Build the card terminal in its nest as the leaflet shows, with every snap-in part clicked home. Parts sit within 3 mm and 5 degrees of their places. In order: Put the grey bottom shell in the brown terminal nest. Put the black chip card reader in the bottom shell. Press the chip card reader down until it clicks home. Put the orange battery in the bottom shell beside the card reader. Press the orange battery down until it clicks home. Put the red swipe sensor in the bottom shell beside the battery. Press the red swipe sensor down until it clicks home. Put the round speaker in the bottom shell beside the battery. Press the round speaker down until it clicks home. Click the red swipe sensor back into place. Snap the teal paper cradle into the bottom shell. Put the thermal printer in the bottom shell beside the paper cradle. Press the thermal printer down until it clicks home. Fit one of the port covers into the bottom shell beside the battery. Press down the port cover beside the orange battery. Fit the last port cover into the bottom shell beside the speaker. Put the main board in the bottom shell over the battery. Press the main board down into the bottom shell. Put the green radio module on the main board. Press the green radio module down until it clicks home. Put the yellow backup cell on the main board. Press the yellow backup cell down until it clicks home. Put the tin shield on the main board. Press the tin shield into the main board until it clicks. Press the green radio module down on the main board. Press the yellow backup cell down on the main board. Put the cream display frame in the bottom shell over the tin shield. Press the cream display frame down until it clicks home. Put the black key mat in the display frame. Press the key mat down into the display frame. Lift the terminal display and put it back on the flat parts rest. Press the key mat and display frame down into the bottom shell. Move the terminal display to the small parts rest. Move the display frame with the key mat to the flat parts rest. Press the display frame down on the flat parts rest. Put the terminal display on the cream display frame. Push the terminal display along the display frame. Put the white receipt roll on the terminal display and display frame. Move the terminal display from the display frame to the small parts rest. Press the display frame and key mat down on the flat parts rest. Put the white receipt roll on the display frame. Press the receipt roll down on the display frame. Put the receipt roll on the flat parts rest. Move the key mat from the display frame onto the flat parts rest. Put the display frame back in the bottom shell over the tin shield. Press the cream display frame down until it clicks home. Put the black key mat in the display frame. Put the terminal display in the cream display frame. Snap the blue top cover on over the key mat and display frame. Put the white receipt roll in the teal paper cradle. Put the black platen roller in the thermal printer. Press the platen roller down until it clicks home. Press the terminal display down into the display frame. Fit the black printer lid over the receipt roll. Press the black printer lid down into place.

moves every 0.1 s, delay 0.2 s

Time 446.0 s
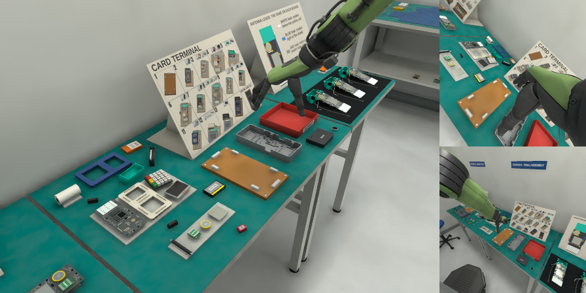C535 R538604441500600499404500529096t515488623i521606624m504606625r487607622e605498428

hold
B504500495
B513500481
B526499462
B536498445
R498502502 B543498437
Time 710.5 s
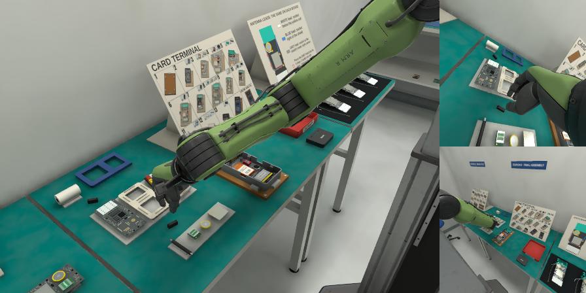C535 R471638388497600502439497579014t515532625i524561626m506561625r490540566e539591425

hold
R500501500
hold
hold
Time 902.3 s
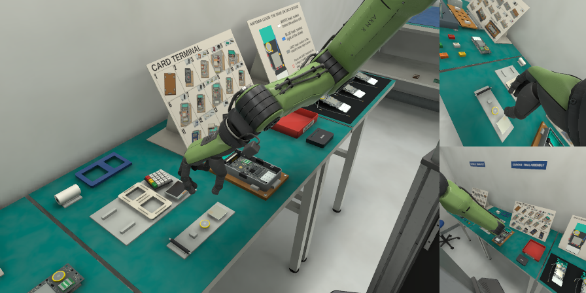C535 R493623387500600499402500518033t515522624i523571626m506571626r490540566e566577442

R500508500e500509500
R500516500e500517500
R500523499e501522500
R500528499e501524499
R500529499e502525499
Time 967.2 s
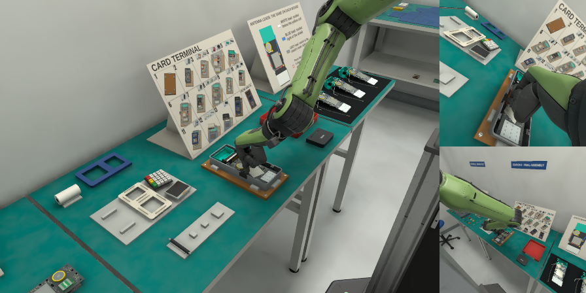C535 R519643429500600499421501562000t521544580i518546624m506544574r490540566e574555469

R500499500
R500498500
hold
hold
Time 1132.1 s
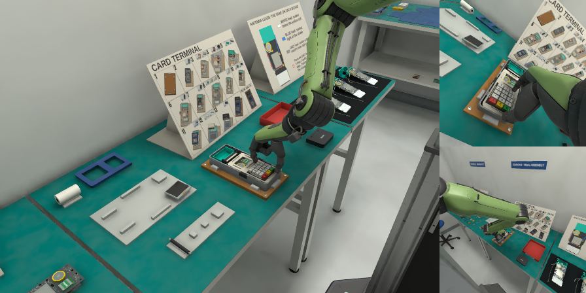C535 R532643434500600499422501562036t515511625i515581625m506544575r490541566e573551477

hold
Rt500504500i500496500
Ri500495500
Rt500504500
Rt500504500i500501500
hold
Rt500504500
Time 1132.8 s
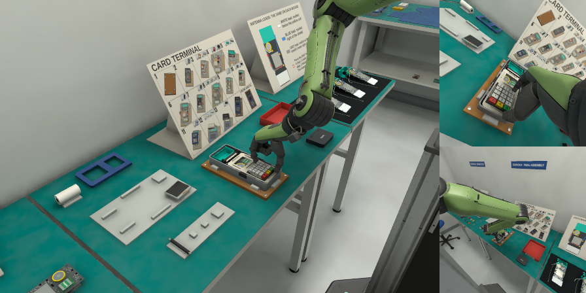C535 R532643434500600499422501562033t515514625i515580626m506544575r490541566e573551477

Rt500503499i500494499m500500499r500500499
Rt501507499i501489499m500500497r500500497
Rt500508499i501489499
Rt500508499m500500497r500500497
Rt501509499m500500497r500500497
R500500499i501491499m500500497
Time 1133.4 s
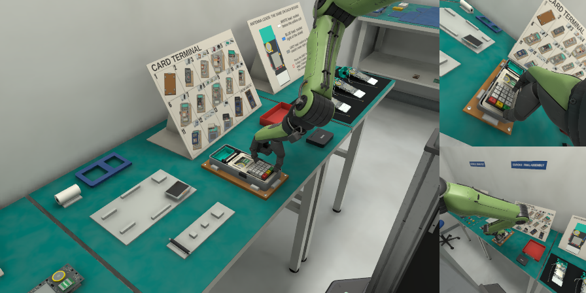C535 R532643434500600499422501562030t515516624i515578625m506544572r490541563e573551477

Rm500500497r500501497
hold
Rm500500497r500501497
hold
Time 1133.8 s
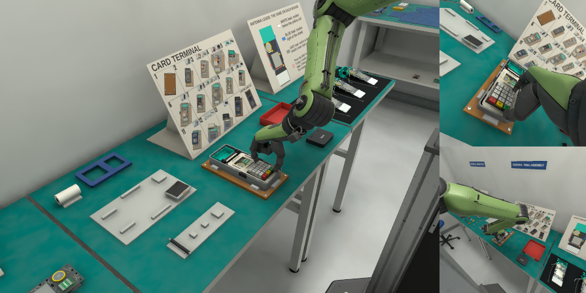C535 R532643434500600499422501562030t515516624i515578625m506544568r490541560e573551477

Rm500500497r500501498
R500499500
R500498500m500501498r500501499
R500498499500500501500
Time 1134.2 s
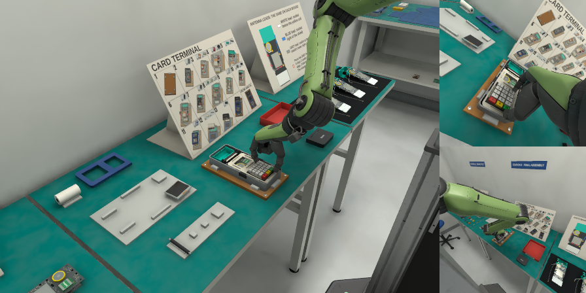C535 R532643434500600499422501562029t515516624i515578625m506544565r490542557e573551477

R500498499499500501500
hold
hold
hold
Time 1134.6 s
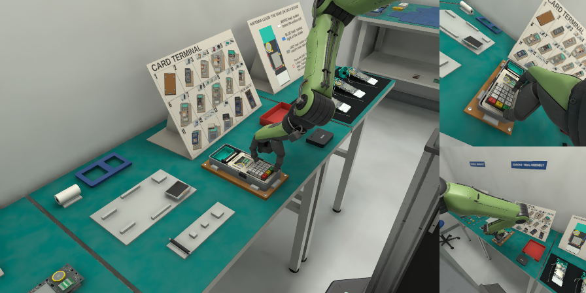C535 R532642433500600498422501562030t515516624i515578625m506545563r490543556e572550478

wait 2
R500498500
R500497500
R500497500
R501498499499500501500
R501498500
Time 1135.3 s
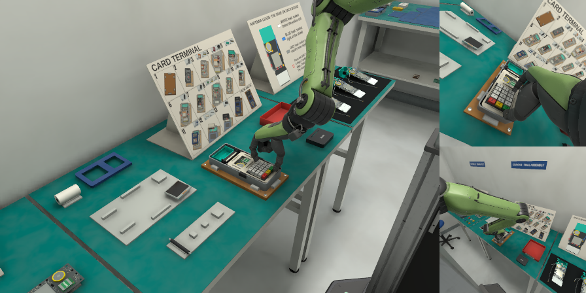C535 R531641434500600498422501562030t515516624i515578625m506545563r490543556e571549478

hold
hold
hold
hold
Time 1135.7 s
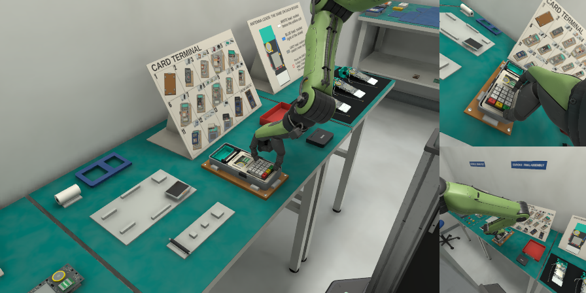C535 R532641434499600497422501562030t515516624i515578625m506545563r490543556e571548478

R500501499501500500500
R501502500
R501502500501500500500
R501502500501500500500
R500502500501500500500
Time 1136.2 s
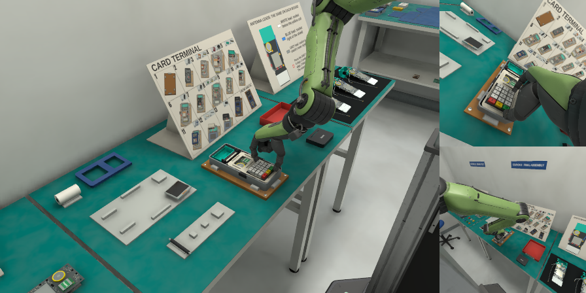C535 R532642434500600498422501562030t515516624i515578625m506545563r490543556e571549478

R500502500
hold
hold
hold
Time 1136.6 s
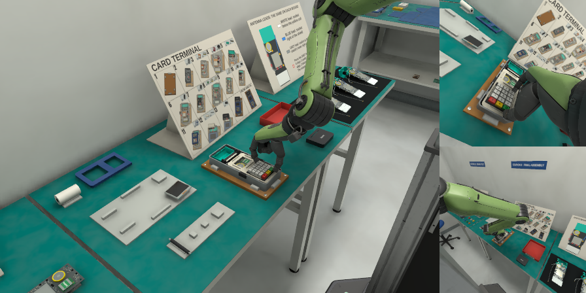C535 R532643434500600499422501562030t515516624i515578625m506545563r490543556e572550477

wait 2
Rt500504500i501496500
Rt500499500i500499500
Rt500499500i500501500
Rt500497500i500503500
Rt500496500i500504500
Rt500497500
hold
Rt500499500m500499504r500499504
hold
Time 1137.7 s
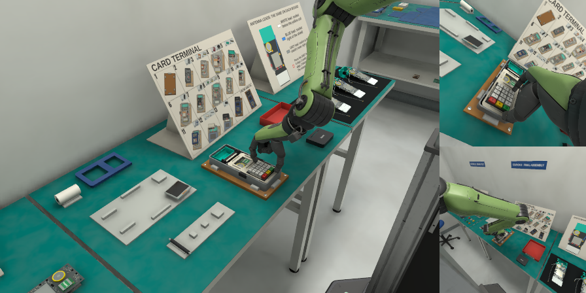C535 R532643434500600499422501562037t515512624i515582625m506545563r490543556e573550477

hold
hold
R501498500
R501491500e499492500
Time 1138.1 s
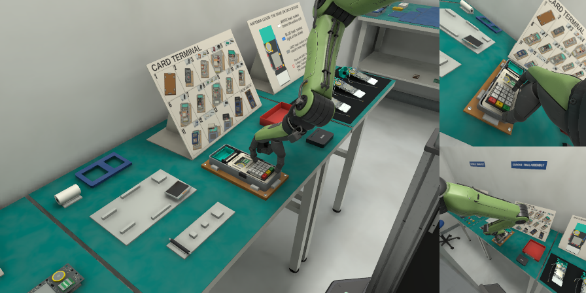C535 R532643434500600499422501562037t515511624i515582625m506544567r490542560e573550477

R500484500m500500502r500499501e499485500
R499481500m500500504r500498504e501482499
R500485500m500500505r500499504e502485499
R500492500m500500504r500499504
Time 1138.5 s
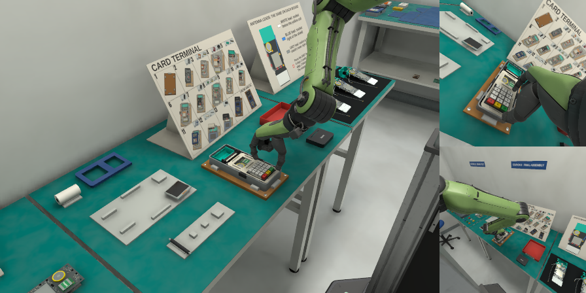C535 R532639434500600499422501562037t515511624i515582625m506544568r490542560e572547478

hold
Rm500500502
Rm500500501
hold
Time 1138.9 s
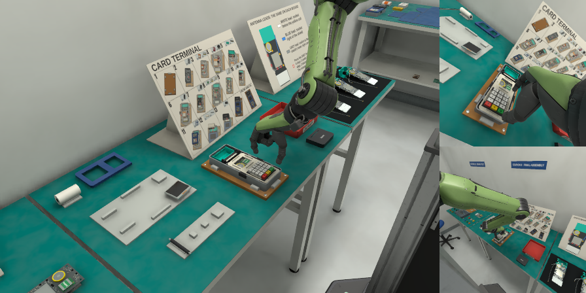C535 R532635434500600499422501562037t515511624i515582625m506544573r490540565e572543478

R500499499500499500500t500496500i500504500
R498498498500496499500i500505500
R495497496500493499500
R492496493499489499500t500493500i500506500
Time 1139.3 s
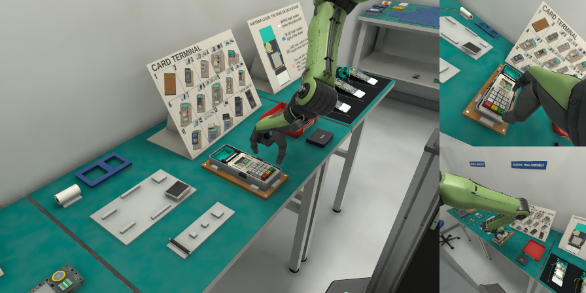C535 R532635434500600499421501562039t515510624i515583625m506544574r490540566e572543478

R490496491498485498500t500496500i500503500
R490497490499483498500t500491500i500508500
R490498489499483497500t500496500i500504500
R491499489499484497500t500491500i500510500
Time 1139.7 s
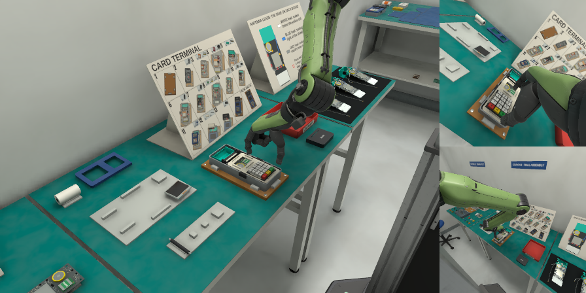C535 R529634431502600498413503549049t515503625i515590625m506544574r490540566e567538478

R490499490499484498500t500496500i500504500
R490499490499483498500t500491498i501508498
R491500490499483498500e487489496
R491500490499483498500
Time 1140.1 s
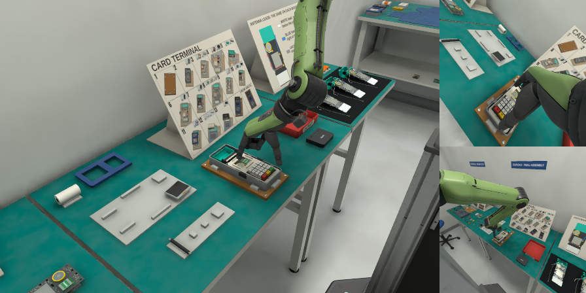C535 R526633427506600498404506527063t515494625i515600625m506544574r490540566e560533477

R491500489499483498500
R492501489500483499500
R493501490500484499500
R493501490500484499500
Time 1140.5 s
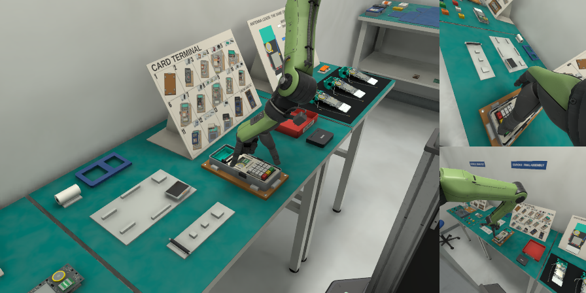C535 R523633423510600499400510502069t515488623i516601625m506544574r490540566e554529475

R493501490500483500500
R493501490499483500500
R493500491499483500500
R493500492499483500500
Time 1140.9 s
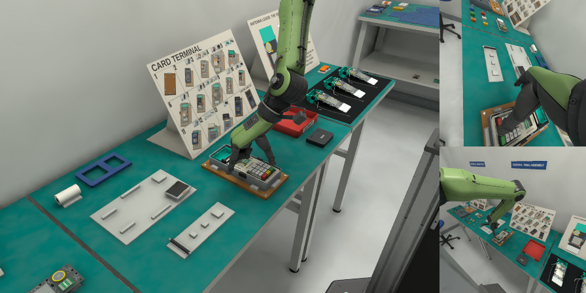C535 R521634419511599501403511479069t515488623i516601625m506544574r490540566e552528473

R494500491499483501500
R495500492499484502500
R496500492499484502500
R495500492498483502500
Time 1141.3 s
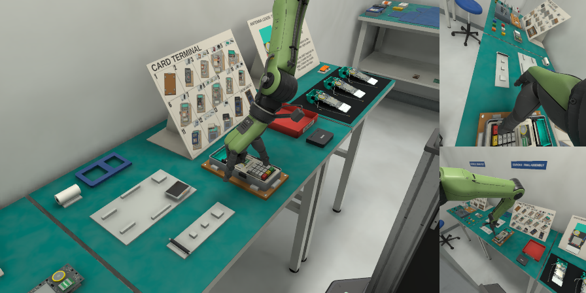C535 R518634416510599503411510455069t515488623i516601625m506544574r490540566e549526472

R495500492498483503500
R496500493498484503500
R497500494497485503500
R497500495497487503500
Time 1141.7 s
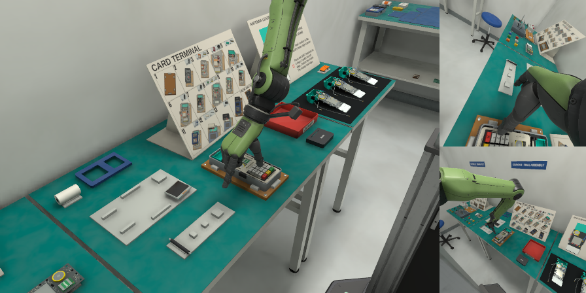C535 R517634414506600503424506435069t515488623i516601625m506544574r490540566e549527472

R498500497498491503500
R499500498499495502500
hold
hold
